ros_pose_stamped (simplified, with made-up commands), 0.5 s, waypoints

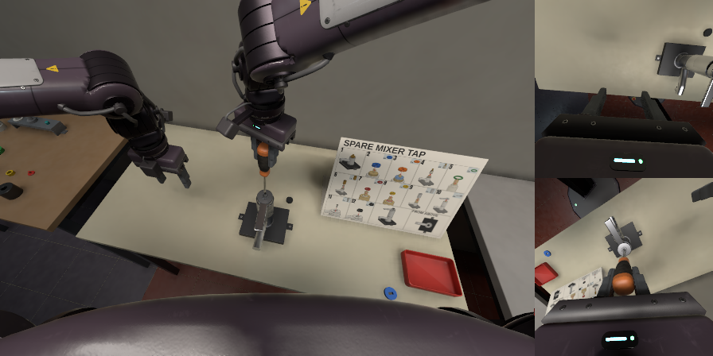R 438 6 372, 0 0 -100, 57 82 0, 29. L 441 248 273, 0 0 -100, -21 -98 0, 62. Base. Head 0 55. Camera 129 2 735, 57 0 -82, 0 -100 0
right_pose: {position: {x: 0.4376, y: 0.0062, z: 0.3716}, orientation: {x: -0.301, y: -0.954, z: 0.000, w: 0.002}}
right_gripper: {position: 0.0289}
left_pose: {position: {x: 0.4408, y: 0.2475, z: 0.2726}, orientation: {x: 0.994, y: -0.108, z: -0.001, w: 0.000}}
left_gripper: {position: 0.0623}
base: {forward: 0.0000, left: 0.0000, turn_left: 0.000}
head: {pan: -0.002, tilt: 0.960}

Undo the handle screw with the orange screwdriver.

right_pose: {position: {x: 0.4360, y: 0.0082, z: 0.3727}, orientation: {x: -0.706, y: -0.708, z: 0.001, w: 0.000}}
right_gripper: {position: 0.0000}
left_pose: {position: {x: 0.4404, y: 0.2476, z: 0.2727}, orientation: {x: 0.994, y: -0.108, z: -0.001, w: 0.000}}
base: {forward: 0.0001, left: -0.0001, turn_left: 0.000}
